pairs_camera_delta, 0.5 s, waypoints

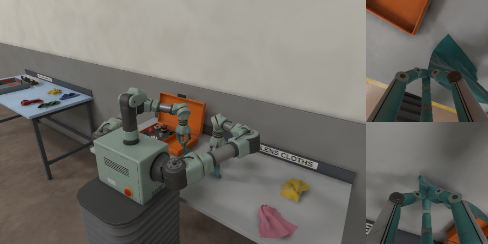R 196 211 1439, 1 89 45, -79 -27 55, 2, tips 0 -10 143, 9 5 142, -8 3 142. L 1 144 1576, 1 90 45, 92 -18 34, 0, tips 0 8 145, 4 -1 142, -5 -5 144. Base. Camera 966, 1 -90 -43

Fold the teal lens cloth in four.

R: position x=-46 y=+74 z=-29 rotation rx=-6.3 ry=-2.1 rz=+4.4 grip=-2 thumb thumb_x=+0 thumb_y=+7 thumb_z=-5 index index_x=-12 index_y=-6 index_z=-8 middle middle_x=+11 middle_y=-5 middle_z=-8 | L: position x=-46 y=+74 z=-29 rotation rx=-6.6 ry=-2.3 rz=+4.6 grip=+1 thumb thumb_x=+0 thumb_y=-12 thumb_z=-7 index index_x=-11 index_y=+5 index_z=-7 middle middle_x=+15 middle_y=+11 middle_z=-11 | base forward=+0 left=+0 turn_left=+0.0
